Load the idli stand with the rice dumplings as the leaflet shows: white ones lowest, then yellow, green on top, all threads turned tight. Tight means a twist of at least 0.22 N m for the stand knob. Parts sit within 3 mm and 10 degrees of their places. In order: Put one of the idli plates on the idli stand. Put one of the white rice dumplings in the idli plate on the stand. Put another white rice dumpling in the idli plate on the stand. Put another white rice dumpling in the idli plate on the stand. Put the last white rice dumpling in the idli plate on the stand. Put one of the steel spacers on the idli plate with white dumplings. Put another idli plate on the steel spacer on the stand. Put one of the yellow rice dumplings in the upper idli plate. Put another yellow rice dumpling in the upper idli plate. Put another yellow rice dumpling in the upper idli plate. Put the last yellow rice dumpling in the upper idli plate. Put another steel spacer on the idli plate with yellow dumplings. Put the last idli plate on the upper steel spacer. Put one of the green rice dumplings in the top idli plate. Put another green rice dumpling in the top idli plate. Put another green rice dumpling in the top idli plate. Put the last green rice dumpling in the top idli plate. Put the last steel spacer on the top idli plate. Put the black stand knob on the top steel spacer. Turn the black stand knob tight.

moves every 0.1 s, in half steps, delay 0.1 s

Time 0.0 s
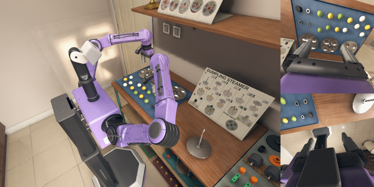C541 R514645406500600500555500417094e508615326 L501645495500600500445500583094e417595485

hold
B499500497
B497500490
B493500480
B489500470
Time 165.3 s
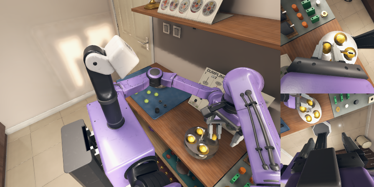C541 R559619325500600500542500409094e541589247 L579681357494581442400500510030e509626428

L496528502498500499500
L496540502
L498540503
L499534502
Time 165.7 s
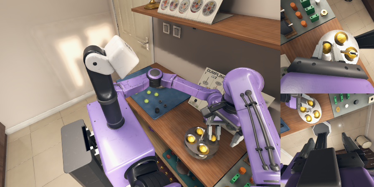C541 R559619325500600500542500409094e541589247 L578685357494581442400500510030e508628428

L500524500500500500513
L500514500
hold
hold
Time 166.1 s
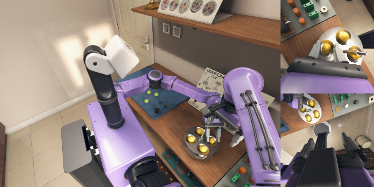C541 R559619325500600500542500409094e541589247 L578689357494581442400500510043e508631428

L500496500
L500480500
L501458503
L502430518501498498500
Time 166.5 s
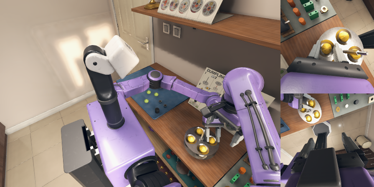C541 R559619325500600500543500409094e541589247 L578689357494581442400500510043e508631428

L503414541503496499500
L502424579507492500500
L497448610510490500500e465452551
L479472629512490501500
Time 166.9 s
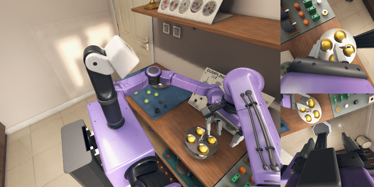C541 R559619325500600500542500409094e541589247 L579677363496582443400500508043e506624432

L458488634512490501500
L437494629512490501500
L424500625512490501497
L415504619512488501500
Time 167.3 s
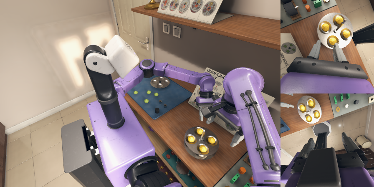C541 R559619325500600500543500409094e541589247 L574674384499585448400500502043e497619444

L414510618512488501500
L415518616512488504500
L415526616512490504500
L416536615512490504500
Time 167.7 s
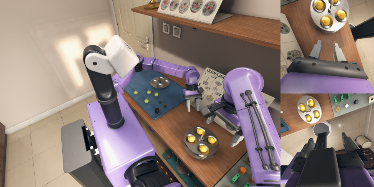C541 R559619325500600500543500409094e541589247 L561675403503588454400501495040e481616458

L416544615512490504500
L418552611512490504500
L419558610512490504500
L421564608512490504500
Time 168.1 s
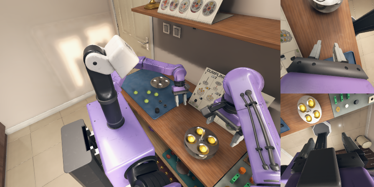C541 R559619325500600500543500409094e541589247 L547681422505591460401500488040e465618465

L422568606512488504500
L425570601511488502500
L432568592511490502500
L448562571509494501500
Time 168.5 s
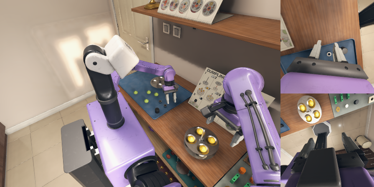C541 R559619325500600500542500409094e541589247 L535692439506594466402500482040e450621469

L465554547506496502500
L481538524
hold
hold
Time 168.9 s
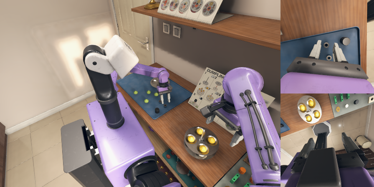C541 R559619326500600500542500409094e541589247 L528701448507595469402500479040e444624469

hold
hold
L500516500
L503530499502500501500
L503544499
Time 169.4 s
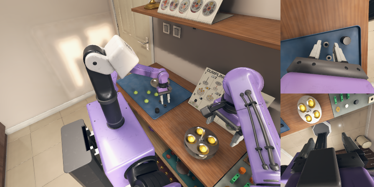C541 R559619325500600500543500409094e541589247 L528702449507595469402500479040e444625469

L503548499
L500546500
L500542500
L500528500
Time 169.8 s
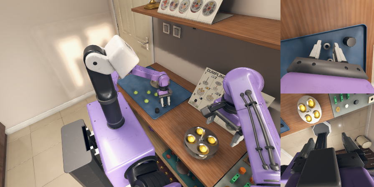C541 R559619325500600500543500409094e541589247 L528709449506595470402499479040e447626470

hold
hold
L500500500501500498460
hold
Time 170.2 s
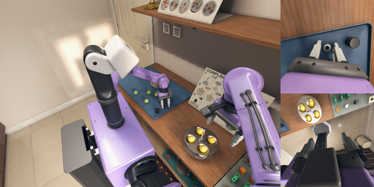C541 R559619325500600500543500409094e541589247 L528713449506595470402500479040e448627469

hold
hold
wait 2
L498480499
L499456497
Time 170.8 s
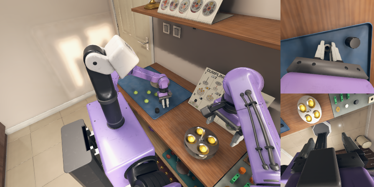C541 R559619325500600500542500409094e541589247 L528713449507595470402500479021e447627470

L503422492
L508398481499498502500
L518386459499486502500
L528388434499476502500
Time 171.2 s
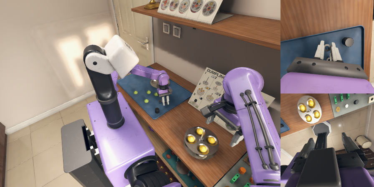C541 R559619326500600500542500409094e541589247 L528703448507595471402501478022e445625469

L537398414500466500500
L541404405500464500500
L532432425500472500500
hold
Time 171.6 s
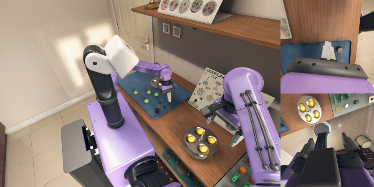C541 R559619325500600500542500409094e541589247 L534686436511595472407500463000e447619469

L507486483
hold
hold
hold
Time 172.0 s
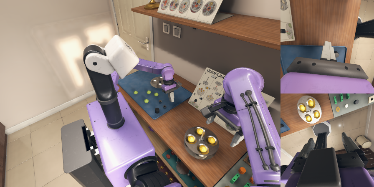C541 R559619325500600500543500409094e541589247 L536681430513595473410500457000e449617468

hold
L491494513500500500520
L481496531500500500540
L469518556
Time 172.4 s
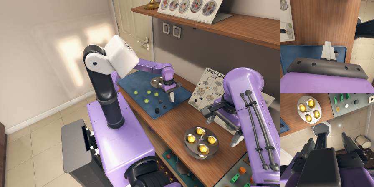C541 R559619325500600500543500409094e541589247 L536681431513595473410500457009e449617468

L460552569500498500500
L460586569
L465606561499498502500
L476600542
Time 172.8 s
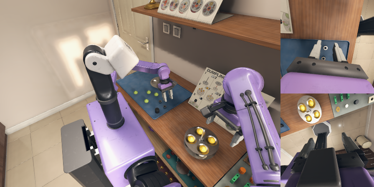C541 R559619325500600500543500409094e541589247 L530687440514595473410500456040e441621469

L485580526
L492548512
hold
hold
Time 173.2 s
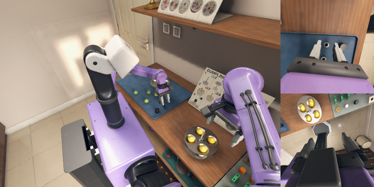C541 R559619325500600500542500409094e541589247 L527701446513595472410499456040e440625469

L500502500
hold
hold
L500516500
L500530500499500497500
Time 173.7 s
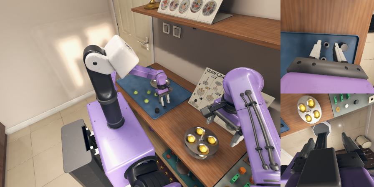C541 R559619325500600500543500409094e541589247 L527702446513595472410500456040e440625469

L500544500
L500548500
L500546500
L500542500
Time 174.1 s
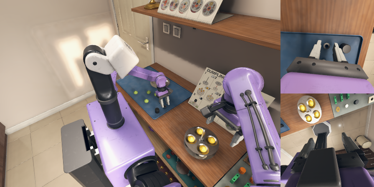C541 R559619325500600500543500409094e541589247 L527707446514595472410500456040e441626470

L500528500
hold
hold
L500502500500500500460
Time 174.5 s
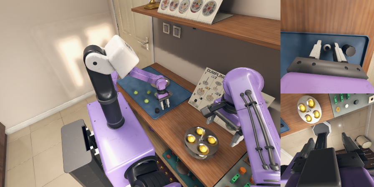C541 R559619325500600500543500409094e541589247 L527713446514595472410500456040e443627470

L500500500
hold
hold
hold
hold
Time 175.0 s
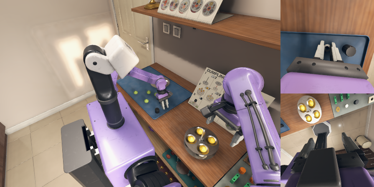C541 R559619325500600500542500409094e541589247 L527713446514595472410500456022e443627470

L500480500
L500458500
L502424494
L507398483500498500500
L518386459500490500500
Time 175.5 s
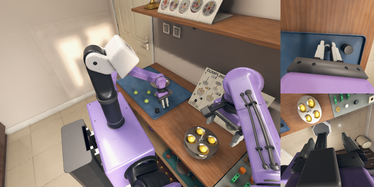C541 R559619326500600500543500409094e541589247 L528706446514595472410501456022e440625469

L529388437500482500500
L537398418499474502500
L544404409499472502500
L547408401499472502500
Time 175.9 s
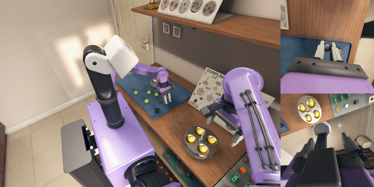C541 R559619325500600500542500409094e541589247 L531690438517595474414501449022e441621469

L548410399500472500500
L547414396500474500500e569460484
L548418395498474499500e574456478
L549424390498472499500e581456471
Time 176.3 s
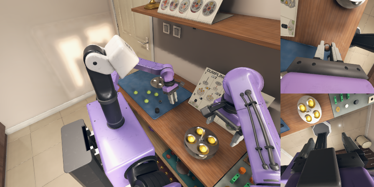C541 R559619325500600500543500409094e541589247 L539675422520595477423500436022e451614467

L554432387498472499500
L555442382500470500500
L555452378500470500500
L556464376499468497500
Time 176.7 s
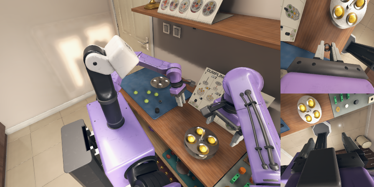C541 R559619325500600500543500409094e541589247 L547664404523595480434500425022e465606462

L557476374499468497500
L559486373499470497500
L559494373498470499500
L557502374498472499500
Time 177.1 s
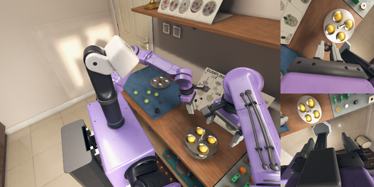C541 R559619325500600500542500409094e541589247 L557659384526595485449501414022e482600450

L553510384498474499500
L541522412499480497500
L526532445
L513528475
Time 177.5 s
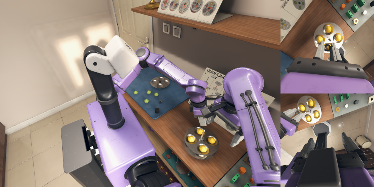C541 R559619325500600500542500409094e541589247 L565660365528595489462500407022e496598435

hold
hold
L502502501
hold
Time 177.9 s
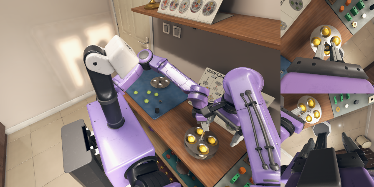C541 R559619326500600500543500409094e541589247 L567663361530595489464500407022e498599432

hold
L500506500499500502500
L500512500
L500520500
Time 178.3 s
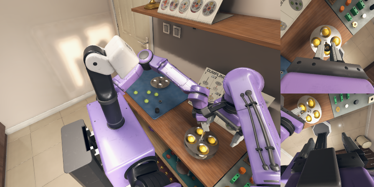C541 R559619325500600500542500409094e541589247 L567664361529595489464500407022e498599432

L502526501
L500530500
L500532500
L500534500
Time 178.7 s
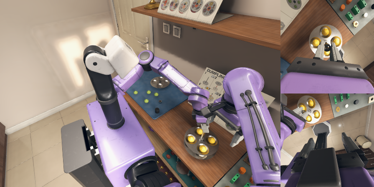C541 R559619325500600500542500409094e541589247 L567667361529595489464500407022e499601432

L500536500
L500542500
L500548500
L500558500
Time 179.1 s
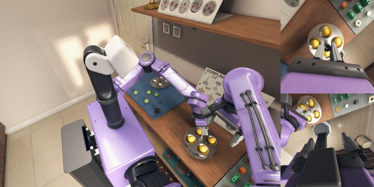C541 R559619325500600500542500409094e541589247 L567673361529595489464500407022e501604432

L500564500
L500558500
L499544502
L500526500
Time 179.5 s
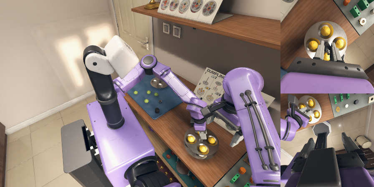C541 R559619325500600500543500409094e541589247 L567683361529595489464500407022e503608432

hold
hold
hold
L500500500500500500512
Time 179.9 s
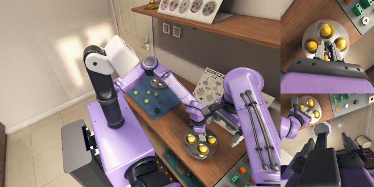C541 R559619325500600500543500409094e541589247 L567686361529595489464500407022e503610432

hold
hold
hold
L499496502
L496480502
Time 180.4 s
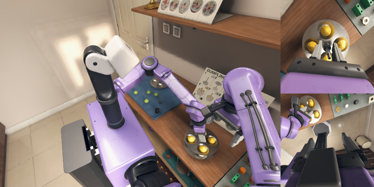C541 R559619325500600500542500409094e541589247 L567686361529595489464500407034e503610432

L489462505500498500500
L460454516499490497500
L428458533499480494500
L411470562498470489500
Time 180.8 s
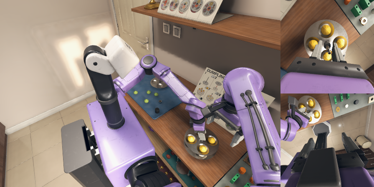C541 R559619325500600500543500409094e541589247 L566682362529595489466500406034e501607433

L413478591498466489503
L432488616499464487500
L454494631501466488500
L468498641501466488500
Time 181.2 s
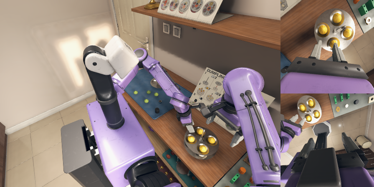C541 R559619325500600500543500409094e541589247 L552677374537593494482501402037e489602446

L476500644501468488500
L478500645501466488500
L478500648502466489503
L480500649502466489500
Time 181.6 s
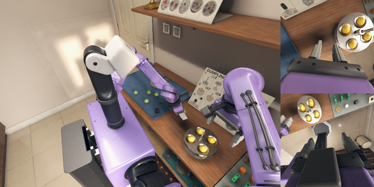C541 R559619325500600500542500409094e541589247 L548677397544590501500501400037e472603458

L480502649502466489500
L480504649502466489500
L478506648504466488503
L478508648504466488500
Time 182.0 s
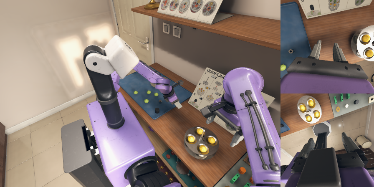C541 R559619325500600500543500409094e541589247 L545677421549587510519501402040e454608465

L478510648504466488500
L479514651504466488500
L479516651505466489500
L478520652507466490500
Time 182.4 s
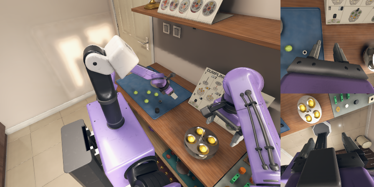C541 R559619325500600500543500409094e541589247 L541678444552583520536500407043e438616468

L477520649508466491500
L477524649510466492500
L477526649510466492500
L476528651510466492500
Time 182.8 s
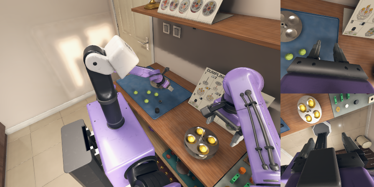C541 R559619325500600500542500409094e541589247 L538681468551579533553500415043e429623468

L474528650510466490500
L473530649510466490500
L474530647510466490500
L474530647510466492500
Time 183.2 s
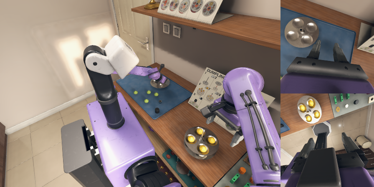C541 R559619325500600500543500409094e541589247 L534686492548575545568501426043e426627468

L475532646510466492500
L476532641510468492500
L477534632508470491500
L480536603507476493500
